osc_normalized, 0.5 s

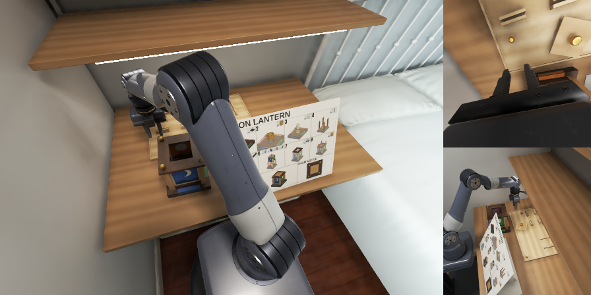R 548 251 108, -1 4 -100, 2 -100 -4, 32. Base. Camera 12 134 655, 58 -17 -80, -28 -96 0

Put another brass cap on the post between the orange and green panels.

[0.294, 0.026, -0.199, -0.048, -0.012, -0.035, 0.42, 0.000, 0.000, 0.000]
